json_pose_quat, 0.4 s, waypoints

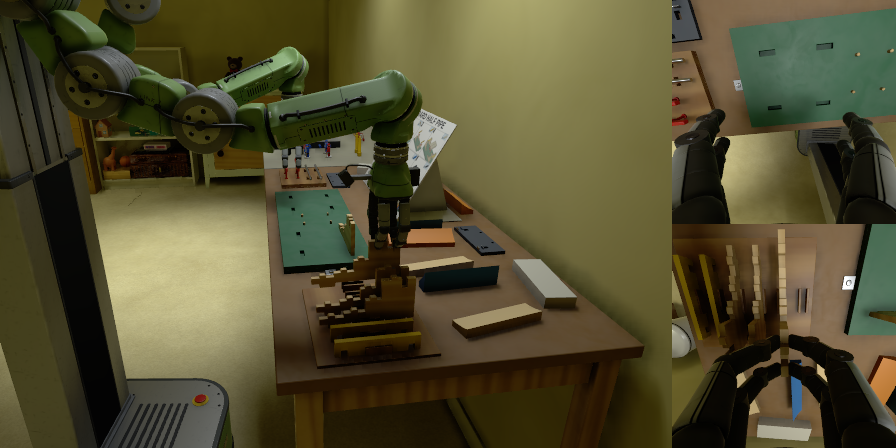R 631 -186 907, 0 0 -100, -16 99 0, 2, tips 19 -8 145, 18 10 146, -18 9 146, -18 -9 146. L 423 359 927, 0 0 -100, 1 -100 0, 126, tips 18 74 147, 18 -74 147, -18 -74 147, -18 74 147. Base. Camera 523 -980 1259, 2 93 -37, 100 -2 0
{"right": {"position": [0.631, -0.186, 0.907], "rotation": [0.002, -0.082, 0.997, 0.000], "gripper": 0.002, "thumb": [0.019, -0.008, 0.145], "index": [0.018, 0.010, 0.146], "middle": [-0.018, 0.009, 0.146], "ring": [-0.018, -0.009, 0.146]}, "left": {"position": [0.423, 0.359, 0.927], "rotation": [0.000, 1.000, 0.007, -0.002], "gripper": 0.126, "thumb": [0.018, 0.074, 0.147], "index": [0.018, -0.074, 0.147], "middle": [-0.018, -0.074, 0.147], "ring": [-0.018, 0.074, 0.147]}, "base": [0.000, 0.000, 0.000]}

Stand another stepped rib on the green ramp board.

{"right": {"position": [0.559, -0.111, 0.950], "rotation": [-0.001, -0.279, 0.960, -0.030], "gripper": 0.000, "thumb": [0.018, 0.023, 0.125], "index": [0.018, -0.033, 0.113], "middle": [-0.018, -0.035, 0.112], "ring": [-0.018, 0.033, 0.113]}, "left": {"position": [0.422, 0.359, 0.927]}}
